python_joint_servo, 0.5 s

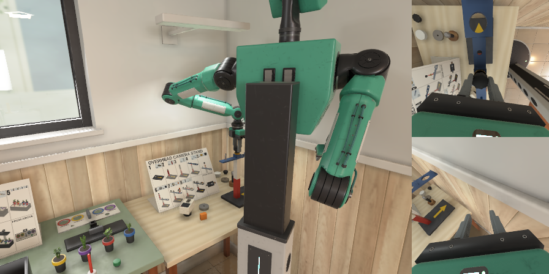R joints -38 -8 -10 137 9 -54 153, 358 -119 333, 71 30 -64, 39 -92 0, 43. L joints 35 74 -74 134 54 -74 -150, 321 326 324, -1 0 -100, -54 -84 0, 34. Torso joints 946. Base. Camera -906 -241 766, 82 52 -26, 53 -85 -3
right.servo_j([-0.661, -0.134, -0.172, 2.395, 0.151, -0.943, 2.669])
right.gripper.move(0.043)
left.servo_j([0.612, 1.300, -1.287, 2.340, 0.941, -1.297, -2.615])
left.gripper.move(0.034)
torso.move(0.946)
base.move(0.000, 0.000, 0.000)

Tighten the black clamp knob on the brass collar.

right.servo_j([-0.661, -0.133, -0.171, 2.396, 0.152, -0.943, 2.669])
left.servo_j([0.538, 1.302, -1.205, 2.338, 0.950, -1.296, -1.840])
left.gripper.move(0.046)
